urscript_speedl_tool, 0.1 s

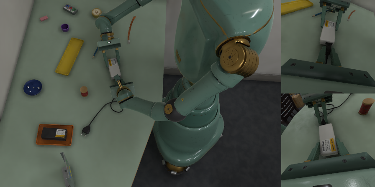R -108 1526 1025, 20 60 -77, -97 0 -25, 50. L -73 1529 916, -19 57 80, 97 0 23, 17. Base. Camera 1551, 2 87 49, 100 -2 0

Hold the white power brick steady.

speedl(in_tool([0.000, 0.000, 0.000, 0.00, 0.00, 0.00]), a=5) # right
rq_move(163) # right
speedl(in_tool([0.008, 0.000, 0.003, 0.00, 0.00, 0.00]), a=5) # left
rq_move(255) # left
set_base([0.000, 0.000, 0.00])
